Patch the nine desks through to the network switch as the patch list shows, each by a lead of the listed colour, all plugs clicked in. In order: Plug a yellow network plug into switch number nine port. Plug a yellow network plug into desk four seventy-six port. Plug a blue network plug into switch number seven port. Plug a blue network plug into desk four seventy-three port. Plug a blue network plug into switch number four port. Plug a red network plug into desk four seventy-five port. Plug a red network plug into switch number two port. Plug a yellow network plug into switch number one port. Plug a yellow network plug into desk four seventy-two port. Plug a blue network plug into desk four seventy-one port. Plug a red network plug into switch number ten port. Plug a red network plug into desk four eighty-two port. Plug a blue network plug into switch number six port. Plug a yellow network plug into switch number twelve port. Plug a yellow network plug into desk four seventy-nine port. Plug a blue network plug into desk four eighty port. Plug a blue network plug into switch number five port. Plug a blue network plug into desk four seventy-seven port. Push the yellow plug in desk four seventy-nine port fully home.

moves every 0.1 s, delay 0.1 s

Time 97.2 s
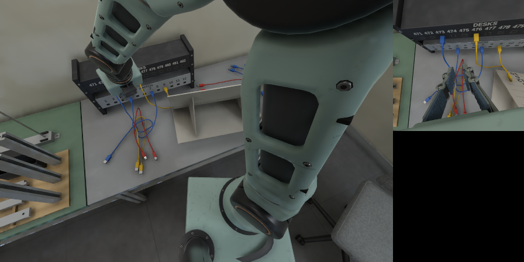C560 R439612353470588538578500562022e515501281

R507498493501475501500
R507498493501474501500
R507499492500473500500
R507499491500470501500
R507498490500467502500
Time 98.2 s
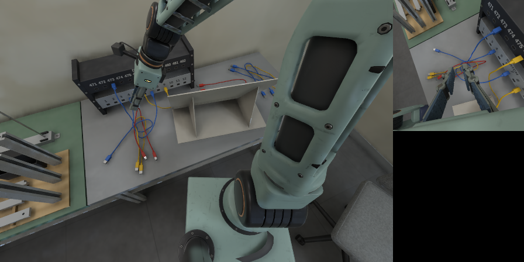C560 R447611343449586489477499597022e530503295

R506514487499468500500
R505518486500468500500
R505520486500469501500
R505521486499470501500
R505522486499470500500
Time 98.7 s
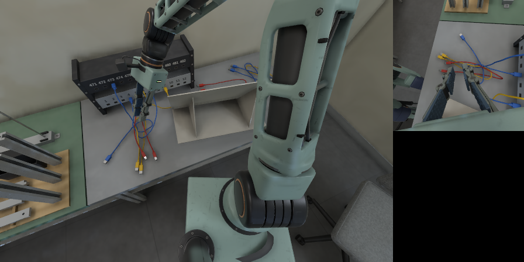C560 R450619335464585460425499566022e528512312

R504523486500471500500
R504524485500471500500
R504523485499471500500
R504523484499470500500
R504523484500470500500
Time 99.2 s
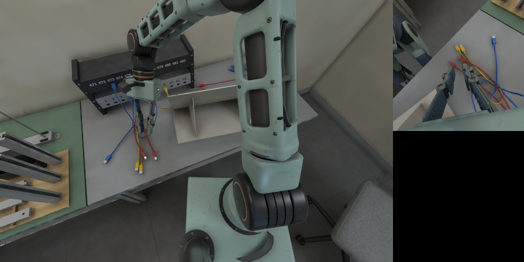C560 R453632327491583446401500515022e519524326

R504522483500470500500
R504520485500474499500
R503517488500478499500
R502512491500484500500
R502507494500491500500
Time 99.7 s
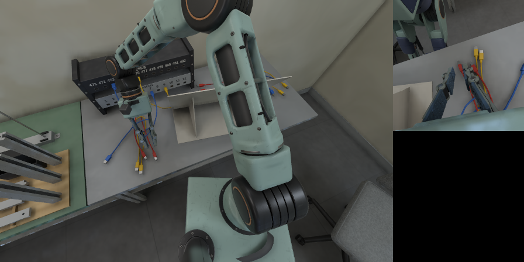C560 R455643320520583448407500464022e507534331

R501503497500496500500
hold
hold
hold
R499503501496500498500
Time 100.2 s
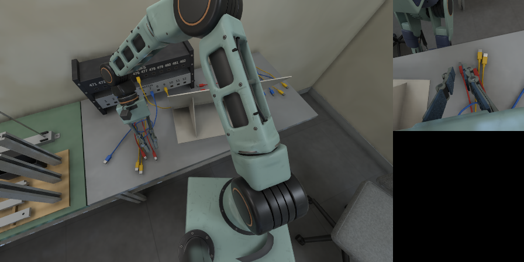C560 R455645318525583450410500456022e505535331

R497506503492500496500
R496509504490500495500
R496510502490499495500
R498512500492499496500
R500513498496500498500
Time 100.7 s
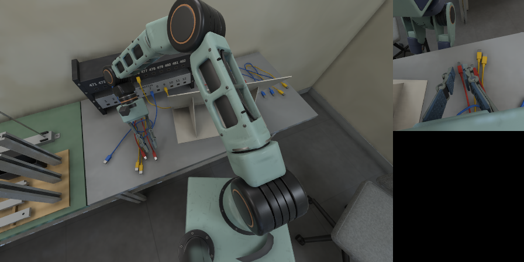C560 R454649319531572438411500455022e500547337

R501513496
R502513495
R502512496
R502509498
R501505499
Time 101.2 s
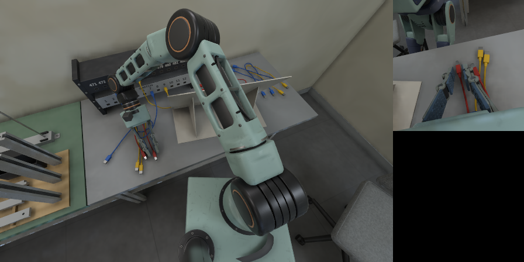C560 R454656317532570436411500455022e498553339

hold
hold
R500500500500500500478
hold
hold
hold
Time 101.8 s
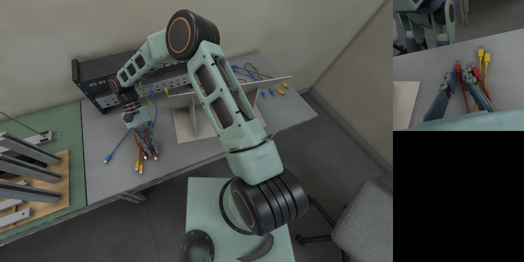C560 R455657317532570437411500455012e498554339

hold
hold
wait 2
Re503502502
Re511511510
R500500499e518520516
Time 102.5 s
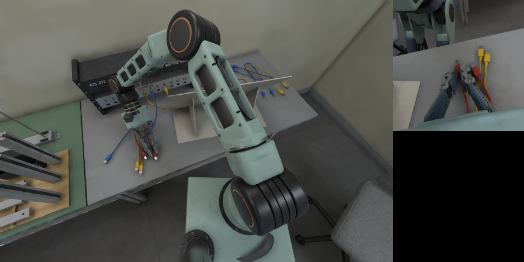C560 R455657317532571437411500455011e498554339

Re520522516
Re520526516
Re520529515
Re519531513
Re516533511
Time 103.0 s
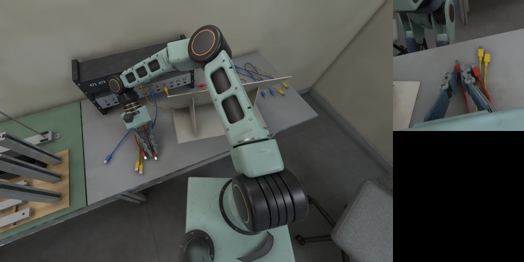C560 R455657317532571437411500455011e508566348

Re516534509
R500500500499500500500e513537507
Re512539505
hold
R501502499
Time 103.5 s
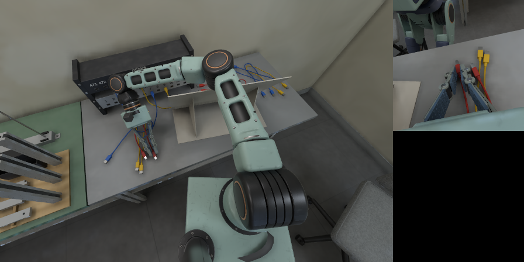C560 R454656318531571437411500455011e517586353

R500495502
R498484505499501500500
R498472508500505501500
R499464510500510502500
R501458510501515504500e535510505
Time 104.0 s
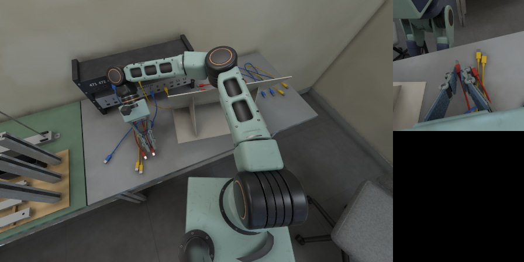C560 R454648320528571435408499460011e519583352

R502457509501518505500e545511504
R504457511501521505500e545493501
R503457509502521505500
R503457508502521505500
R503457508502521504500
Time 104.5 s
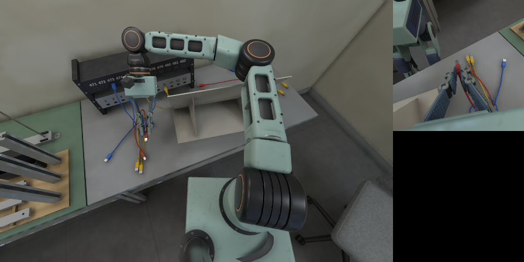C560 R455624325496576435401491495011e541578353

R503457508503521504500e539477489
R503457508504521504500e539477486
R503457508504521504500
R503457507504521504500
R503458506504521503500
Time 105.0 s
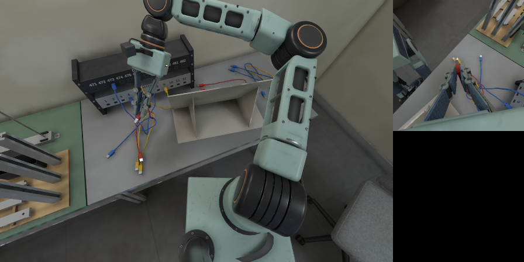C560 R457601329466579448407482534011e562564346

R503458507505521503500
R502457507505521503500e524470474
R501458507505522502500e521470472
R500463507506523503500
R499466508508524505500
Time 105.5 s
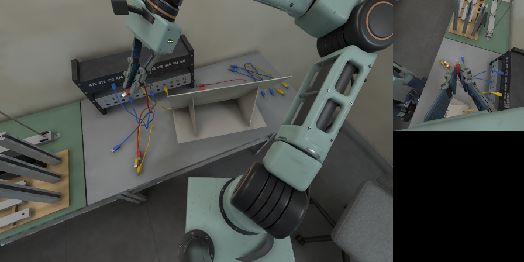C560 R458578333446581475430473566011e577546332

R497473508510524508500
R494482509512524509500
R492490510514523510500
R491498510516522510500
R491503510516520509500
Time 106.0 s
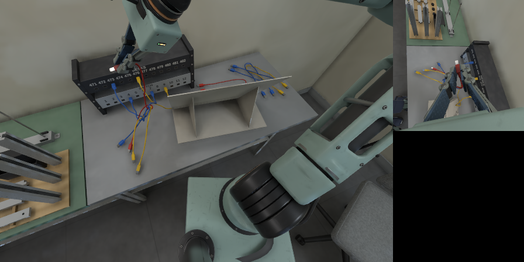C560 R455567338433571521470449580011e586528308

R491505509517518507500e477455432
R491506509516516505500e465458436
R491507506514513503500e459467449
R492509506512512501500e460477470
R491510508513514501500e458482491
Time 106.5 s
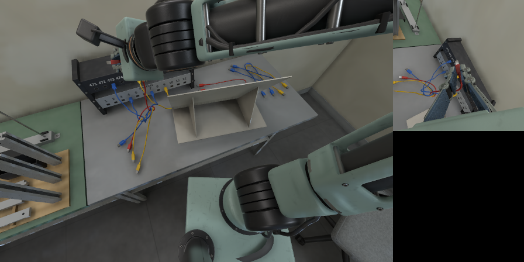C560 R450570343439553559499425566011e573506275

R489508511517517501500e446483503
R485506511519518500500e428483501
R485505510518516498500e422487491
R492502506511510499500
hold
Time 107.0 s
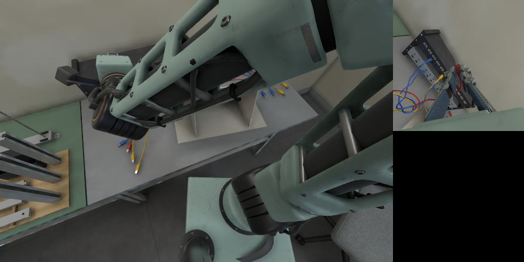C560 R444574348461531586513409539011e541497271

R502499500500500500500
hold
hold
hold
R500500501
R501500501
